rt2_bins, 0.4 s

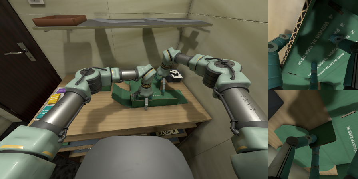R 697 -209 61, 21 2 -98, -53 84 -10, 69, tips 0 1 142, 97 56 127, -7 12 138. L 520 -71 16, 3 -1 -100, 42 91 0, 91, tips 0 51 147, 44 -25 147, -53 -27 147. Base. Head 0 43. Camera 104 0 518, 73 0 -68, 0 -100 0

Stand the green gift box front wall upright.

0 114 126 137 127 142 128 121 128 128 128 128 128 128 128 128 128 128 128 128 128 128 128 119 128 123 127 123 131 127 144 133 128 128 128 128 128 128
